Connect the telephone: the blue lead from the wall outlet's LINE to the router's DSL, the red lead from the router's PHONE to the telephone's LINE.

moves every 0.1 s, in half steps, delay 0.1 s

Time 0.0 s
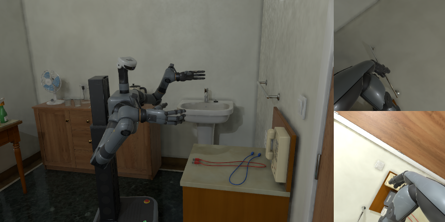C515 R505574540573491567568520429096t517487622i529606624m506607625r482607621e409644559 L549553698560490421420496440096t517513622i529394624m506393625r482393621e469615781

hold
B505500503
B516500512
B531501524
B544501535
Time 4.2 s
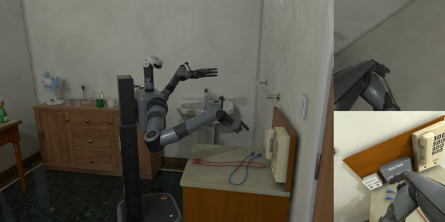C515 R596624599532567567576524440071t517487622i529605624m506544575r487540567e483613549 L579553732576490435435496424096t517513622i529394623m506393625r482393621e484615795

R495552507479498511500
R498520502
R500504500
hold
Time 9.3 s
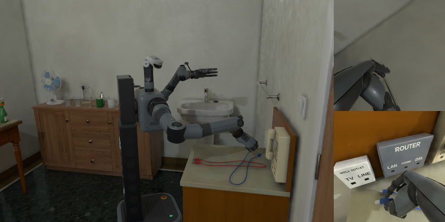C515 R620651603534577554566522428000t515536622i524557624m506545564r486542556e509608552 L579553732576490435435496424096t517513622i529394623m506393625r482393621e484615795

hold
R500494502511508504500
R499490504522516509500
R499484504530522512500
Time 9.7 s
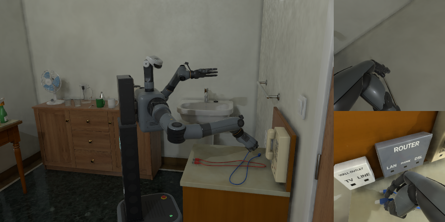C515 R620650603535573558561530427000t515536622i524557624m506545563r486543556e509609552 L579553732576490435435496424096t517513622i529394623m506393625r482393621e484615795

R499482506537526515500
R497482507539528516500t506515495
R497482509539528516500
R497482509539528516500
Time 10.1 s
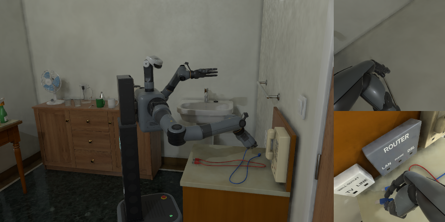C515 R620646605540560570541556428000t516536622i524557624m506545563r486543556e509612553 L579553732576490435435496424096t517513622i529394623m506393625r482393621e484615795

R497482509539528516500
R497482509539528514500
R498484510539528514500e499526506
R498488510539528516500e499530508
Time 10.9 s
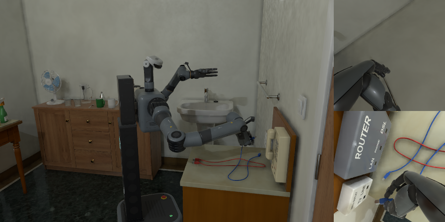C515 R620640609561527575499594466000t516536622i524557624m506545563r486543556e509622556 L579553732576490435435496424096t517513622i529394623m506393625r482393621e484615795

R506506511539528514500t503516494i499484493
R506512511539528516500
R506514511539528516500
R508516511539528514500
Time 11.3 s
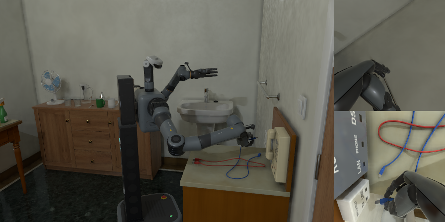C515 R622641611573514566483599497000t514536622i524557624m506545563r486543556e508629559 L579553732576491435435496424096t517513622i529394623m506393625r482393621e484615795

R508516511539528514500
R508516513541528516500
R508516513539526516500
R508514511532522513500
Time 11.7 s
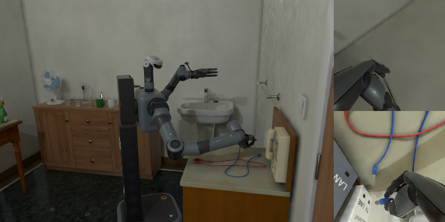C515 R624645613584506553475592530000t514536622i524557624m506545563r486543556e507636562 L579553732576491435435496424096t517513622i529394623m506393625r482393621e484615795

R505510507526518508500
R503506504513512504500e496518511
R500502502504504501500
hold
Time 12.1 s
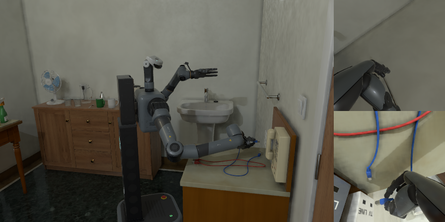C515 R625646614589504546474587543000t514536622i524557624m506545563r486543556e506639564 L579553732576490435435496424096t517513622i529394623m506393625r482393621e484615795

hold
R514502496503500506500
R527504490505500509500
R533506489506500511500
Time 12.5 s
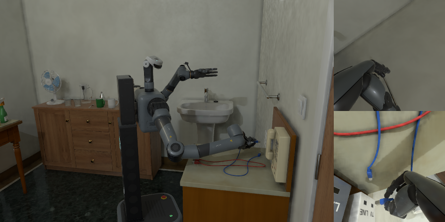C515 R629647613588507546470584545000t514536622i524557624m506545563r486543556e509639565 L579553732576490435435496424096t517513622i529394623m506393625r482393621e484615795

R529506489506502511500
R517502493505502507500
hold
hold
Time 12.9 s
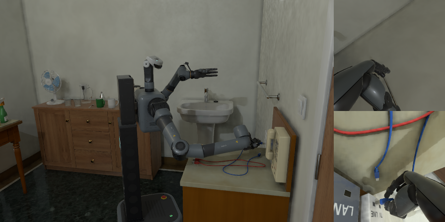C515 R632648612588509546466581548000t514536622i524557624m506545563r486543556e514638567 L579553732576490435435496424096t517513622i529394623m506393625r482393621e484615795

hold
R504500501
R506502501
R506502499
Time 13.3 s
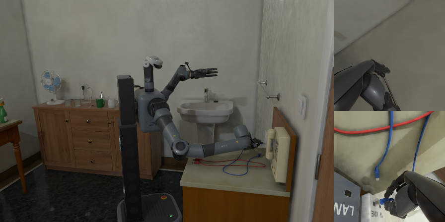C515 R632648612588509546467581548000t514536622i524557624m506545563r486543556e514638567 L579553732576490435435496424096t517513622i529394623m506393625r482393621e484615795

R504500499
R504500501
R505500503
R503500504506502497500
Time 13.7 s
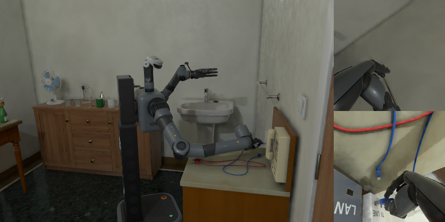C515 R633648612588509546467581548000t514536622i524557624m506545563r486543556e515638568 L579553732576490435435496424096t517513622i529394623m506393625r482393621e484615795

R502498502507502495500
R502498500498500500500
R504498497487498506500
R504500497490498504500
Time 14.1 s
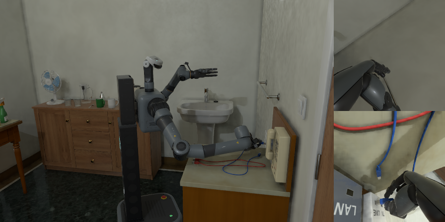C515 R634648612588510546466582547000t514537622i524557624m506545563r486543556e516637567 L579553732576490435435496424096t517513622i529394623m506393625r482393621e484615795

R504502499502500500500
R504502499506500497500
hold
R502500500
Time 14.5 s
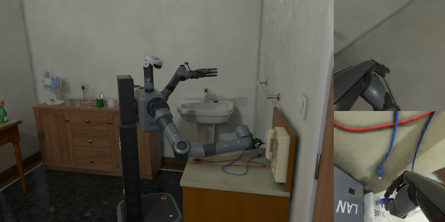C515 R634648612588509546467582548000t514537622i524557624m506545563r486543556e516638568 L579553732576490435435496424096t517513622i529394623m506393625r482393621e484615795

hold
R502500498502498500500t505519493i498481491
R505502491504482499500t506523491i498477489
R508502485504468501500t506523490i498476488
R514500488507474507500t506523490
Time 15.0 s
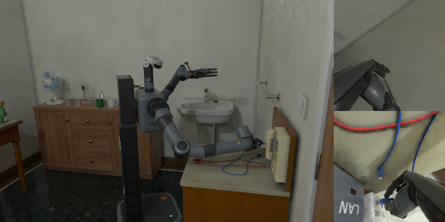C515 R634648610582508556461580545000t513538622i524557624m506545563r486543556e519637569 L579553732576490435435496424096t517513622i529394623m506393625r482393621e484615795

R519498493510490511500
R522496497507498507500
R522496497
R520496499t509520492i498475487
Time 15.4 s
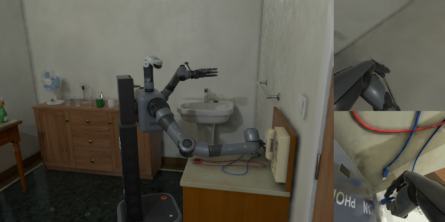C515 R636648609579510561454576546000t511540620i524557624m506545563r486543556e525636572 L579553732576490435435496424096t517513622i529394623m506393625r482393621e484615795

hold
hold
hold
R502502502483502478500
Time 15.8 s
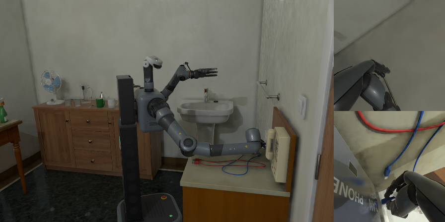C515 R637648609579510561454576546000t511540621i524557624m506545563r486543556e525635572 L579553732576490435435496424096t517513622i529394623m506393625r482393621e484615795

R494504503466504463500
R494502503473504470500
R494502501
hold
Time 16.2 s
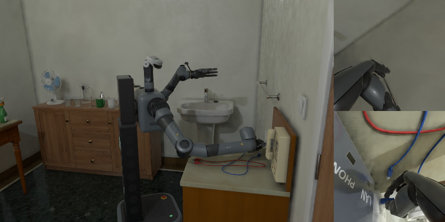C515 R636648609581505558471589534000t513538622i524557624m506545563r486543556e518637568 L579553732576490435435496424096t517513622i529394623m506393625r482393621e484615795

L500500500
hold
R498500498
Rt505518493i498481491
R500500500t502506498i500493498
R502500500t500499500i500501500
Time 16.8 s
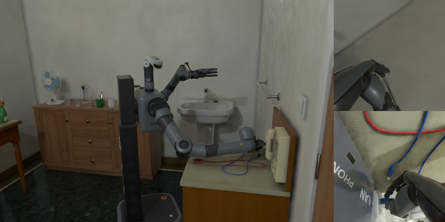C515 R636648609581504558471589534000t513537622i524557624m506545563r486543556e518637568 L579553732576490435435496424096t517513622i529394623m506393625r482393621e484615795

Rt500499500i500501500
R502500502t500498500i500501500
Rt500498500i500502500
Rt501493500i500506500m500500502r500499502
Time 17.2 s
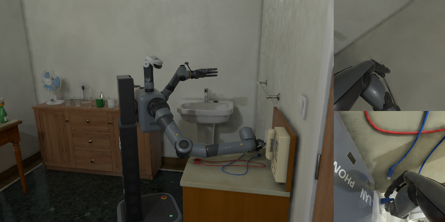C515 R637648609581505558471590534001t512535622i525560624m506545563r486543556e519637568 L579553732576490435435496424096t517513622i529394623m506393625r482393621e484615795

Rt503491501i501508500m500499506r500499505
Ri500505500m500498507r500497506
Rt503496501i500503500m500499507r500498506
R496500499m500500505r500499505
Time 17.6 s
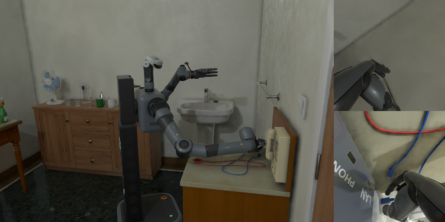C515 R637648609581505558471590534012t515526623i525566624m506543571r487540562e519637568 L579553732576490435435496424096t517513622i529394623m506393625r482393621e484615795

R484498490m500501504r500501504
R471496480
R457486472e461502482
R448476467r500500501
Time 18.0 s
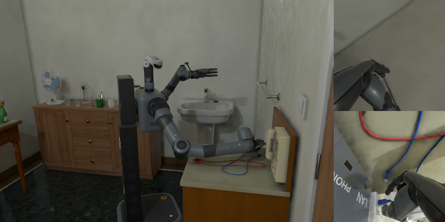C515 R631647606581505558471590534013t516526623i525567624m506544574r487541566e513637566 L579553732576490435435496424096t517513622i529394623m506393625r482393621e484615795

R449456473496496499500t501504500i500498500
R453442483487492496500t500502500i500500501
R460456492474486492500t500503500i500499500
R465478495464480489500t501510497i499490497m500500498r500500498
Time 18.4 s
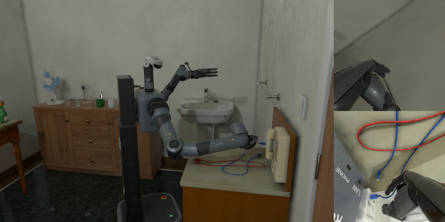C515 R621638601578508562472593523010t517528623i525567625m506544574r487540567e506631559 L579553732576490435435496424096t517513622i529394623m506393625r482393621e484615795

R469490495458478488500t500502500i500496500m500500501r500499500
R471494494458476488500t501504499i500496499m500500499r500500499
R473496496458476488500t499496502i500504502m500500501r500500501
R475494498458476488500t500501501i500498501
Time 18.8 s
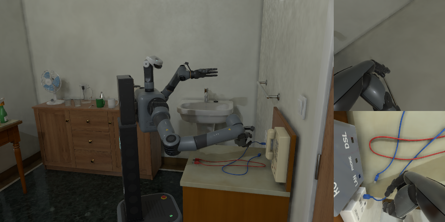C515 R614637601569522569480597488003t517533623i525561624m506544574r487540566e502623554 L579553732576490435435496424096t517513622i529394623m506393625r482393621e484615795

R479496497456476489500e492470487
R485500494455478487500t500504500i500495500e496472490
R493504493457478486500t500504499i500495498e498468490
R497506492458476488500t501513496i499487495m500500498r500500498
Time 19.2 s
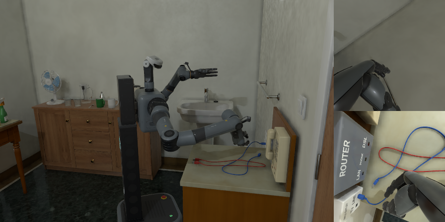C515 R610637600560539570495589455000t517535623i524558625m506544575r487540567e501617552 L579553732576490435435496424096t517513622i529394623m506393625r482393621e484615795

R504510489458476488500t500501500i500499500m500500501r500500501
R510512488458478488500t501508498i500493498m500500499r500500499
R516514487457478486500t502515494i499485493m500500497r500500497
R522518488455478487500t499497501i500503501m500500501r500500501
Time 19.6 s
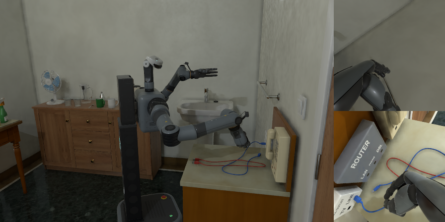C515 R612641597553555565512570430000t517541622i524551623m506544573r487540565e503609550 L579553732576490435435496424096t517513622i529394623m506393625r482393621e484615795

R528520486456478489500t501502500i500499500m500500501r500500501
R532522485458478488500t500495502i500506502m500500503r500500502
R532522485457478486500t501503499i500497499m500500499r500500499
R530522485457478486500t500496501i500503501m500500501r500500501
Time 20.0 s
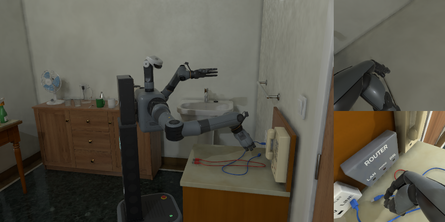C515 R619646594549570553531543415000t517539623i524554624m506544575r487540566e507604551 L579553732576491435435496424096t517513622i529394623m506393625r482393621e484615795

R526518488464480489500t500497501
R521516493472486492500m500500501r500500501
R512508496485492494500
hold
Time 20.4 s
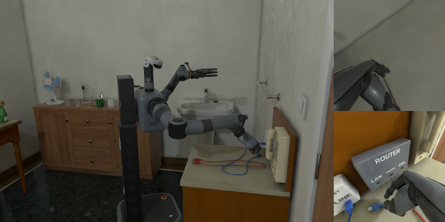C515 R623649592548577543543522412000t517536624i524556625m506544575r487540567e511603552 L579553732576491435435496424096t517513622i529394623m506393625r482393621e484615795

hold
R498500500
hold
hold
R503508506500504500500t500497500i500504500
